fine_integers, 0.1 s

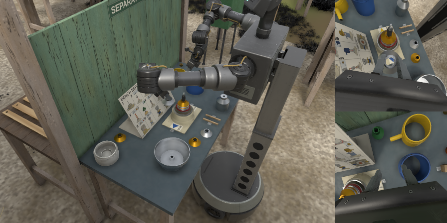R 490 -142 213, 35 1 -94, 1 -100 0, 56. L 445 206 248, -28 -50 -82, -87 49 0, 31. Base. Camera -134 1179 1194, 37 -62 -69, -86 -52 0
48990,-14220,21327,-30893,-169,-5514,5558,44500,20562,24847,12989,-22368,4107,3116,0,0,0

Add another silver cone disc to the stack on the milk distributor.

48995,-14213,21354,-30887,-171,-5518,5558,42719,15057,26450,11731,-22890,3702,0,1,-1,-2
